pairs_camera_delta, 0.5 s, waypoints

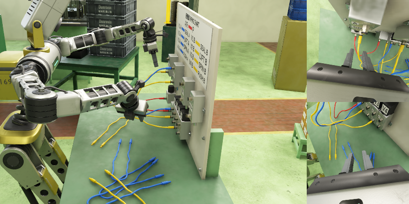R -64 62 1260, 15 46 88, 96 14 -24, 26. L 12 -201 1683, 21 89 41, 9 40 -91, 26. Base. Camera 758, 3 -92 -39

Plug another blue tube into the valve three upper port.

R: position x=+24 y=+73 z=+116 rotation rx=-11.1 ry=-13.0 rz=-3.6 | L: position x=-91 y=-21 z=+12 rotation rx=-2.9 ry=+27.9 rz=-10.9 | base forward=+0 left=+0 turn_left=+0.0
